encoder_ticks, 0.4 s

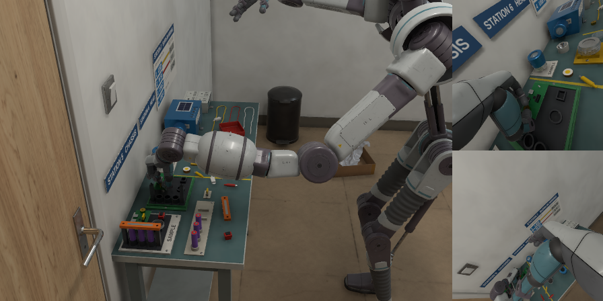R joints 105 36 -60 133 -126 100 -25, 603 25 1372, 46 73 -51, 70 -65 -30, 119, tips 21 -14 152, 30 130 154, 6 130 155. L joints 59 20 -11 61 46 -73 -43, 880 301 837, 0 2 -100, -76 65 1, 2, tips 25 -41 133, 27 -72 135, 8 -54 87. Torso joints 517. Base. Camera 503 1615 1807, 10 -85 -52, -99 -11 -1
3241,2459,1370,3562,616,3191,1765,119,21,-14,152,30,130,154,6,130,155,2718,2275,1928,2743,2572,1218,1558,2,25,-41,133,27,-72,135,8,-54,87,517,0,0,2048

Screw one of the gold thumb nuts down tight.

3242,2458,1370,3560,616,3190,1764,119,21,-14,152,30,130,154,6,130,155,2897,2251,1864,2413,2727,1073,1054,0,25,-48,131,28,-66,133,8,-55,83,517,0,0,2048
